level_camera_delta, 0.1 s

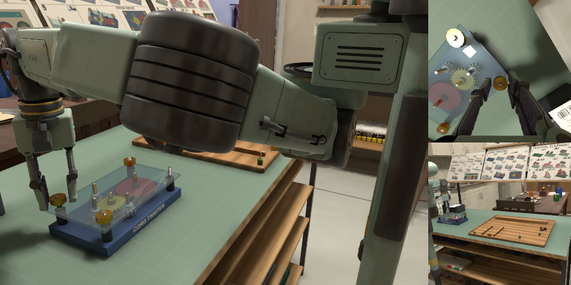R -276 300 522, 0 100 1, -93 0 -36, 34. Base. Camera 384, 0 36 93, 100 0 0

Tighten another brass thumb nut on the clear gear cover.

R500500500500499499500 B500500500
